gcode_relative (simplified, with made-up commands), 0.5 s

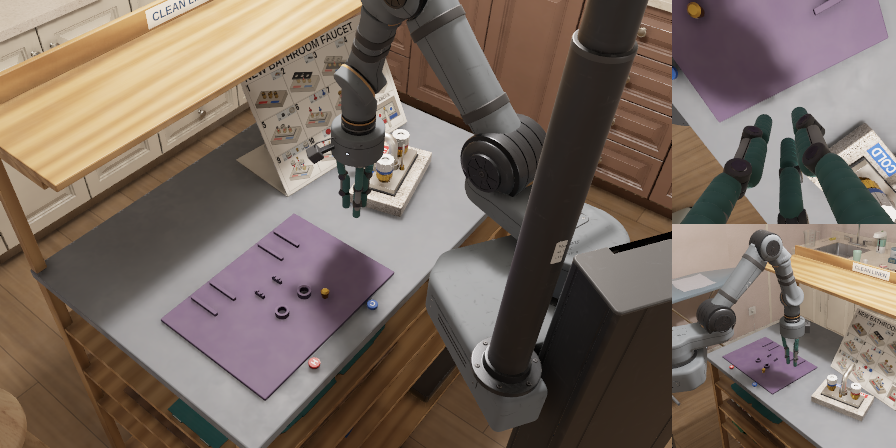R 494 171 125, 1 0 -100, 67 74 1, 24. Base. Camera -472 540 1072, 68 -23 -70, -32 -95 0

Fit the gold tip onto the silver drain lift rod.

G91 G1 X-90.4 Y80.0 Z-35.5
